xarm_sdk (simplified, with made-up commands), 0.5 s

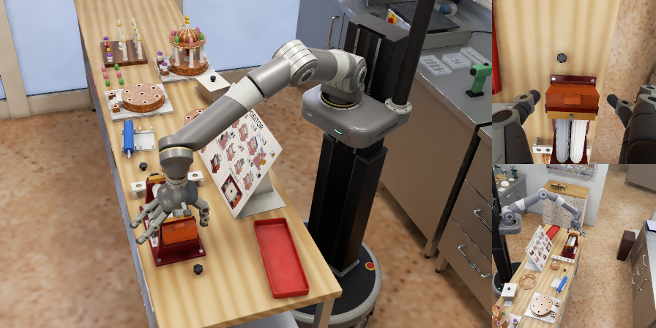R 750 4 154, 0 0 -100, 92 -39 0, 125, tips 0 -75 176, 30 119 162, 0 73 178, -30 124 157. Base. Camera 1413 928 1333, -54 -55 -64, -74 67 5
arm.set_servo_cartesian([749.5, 3.9, 154.5, -179.7, 0.0, 66.8])
arm.set_gripper_position(698)
arm.move_thumb(0.0, -75.0, 175.8)
arm.move_index(30.3, 118.8, 162.1)
arm.move_middle(0.0, 73.4, 178.2)
arm.move_ring(-30.3, 124.3, 157.0)
base.move(0.0, 0.0, 0.0)

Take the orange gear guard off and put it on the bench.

arm.set_servo_cartesian([749.5, 3.5, 149.0, -179.8, 0.0, 66.8])
arm.set_gripper_position(689)
arm.move_thumb(0.0, -73.1, 175.8)
arm.move_index(30.3, 124.3, 156.5)
arm.move_middle(0.0, 71.4, 178.2)
arm.move_ring(-30.3, 124.4, 156.9)
